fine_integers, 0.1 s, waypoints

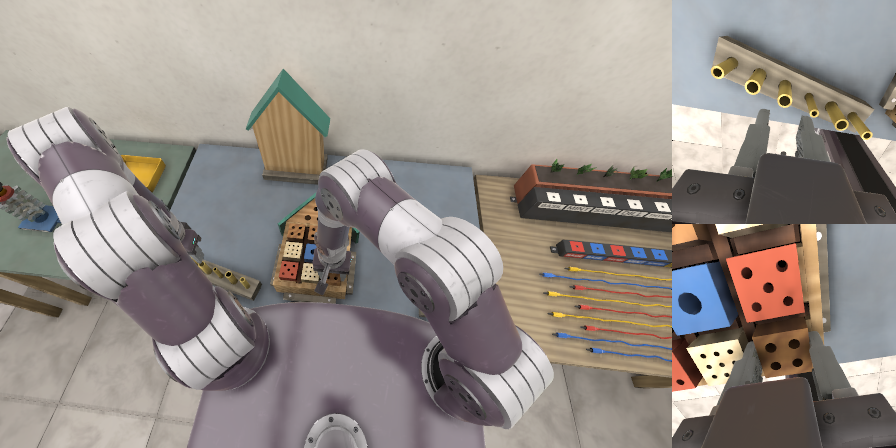R 314 52 914, 0 0 -100, 0 -100 0, 49. L 300 438 978, 0 0 -100, 0 -100 0, 30. Base. Camera 8 10 1760, 49 5 -87, 11 -99 0
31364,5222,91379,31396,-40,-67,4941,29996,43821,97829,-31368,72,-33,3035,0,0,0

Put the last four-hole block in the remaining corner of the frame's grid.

31364,5222,90579,31429,-37,110,5966,29971,43755,97859,-31432,60,-32,3035,4,-22,5
